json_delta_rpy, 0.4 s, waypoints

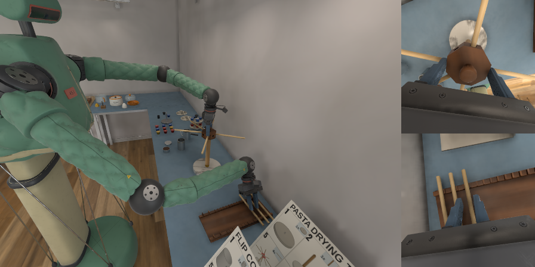R 951 -406 55, 9 -52 -85, -99 -16 0, 23. L 819 -16 294, 0 0 -100, -43 -90 0, 83. Base. Camera 533 -930 789, 22 85 -48, 97 -23 3

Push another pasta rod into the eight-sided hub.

{"right": {"position": {"x": 0.8, "y": -4.2, "z": -30.1}, "rotation": {"roll": 0.0, "pitch": 0.2, "yaw": 0.1}, "grip": 0.00}, "left": {"position": {"x": -0.2, "y": 0.3, "z": 4.3}, "rotation": {"roll": 0.1, "pitch": 0.1, "yaw": -10.1}, "grip": 0.67}}
